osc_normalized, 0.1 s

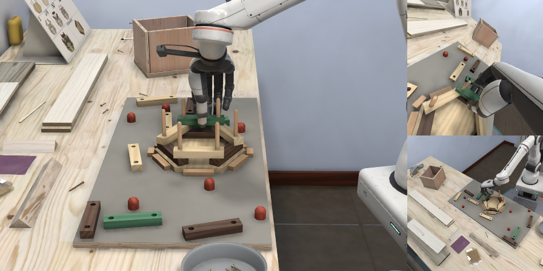R 535 -269 87, 1 0 -100, -17 -99 0, 24, tips 21 43 176, 30 88 178, 6 87 177, -18 85 173, -39 87 155. Base. Camera 829 1246 736, -18 -89 -42, -98 20 -1

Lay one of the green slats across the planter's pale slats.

[-0.001, 0.000, 0.013, 0.000, 0.000, 0.000, 0.61, -0.001, -0.011, 0.002, 0.000, 0.009, 0.001, 0.000, 0.008, 0.001, 0.000, 0.008, 0.001, 0.000, 0.007, 0.000, 0.000, 0.000, 0.000]
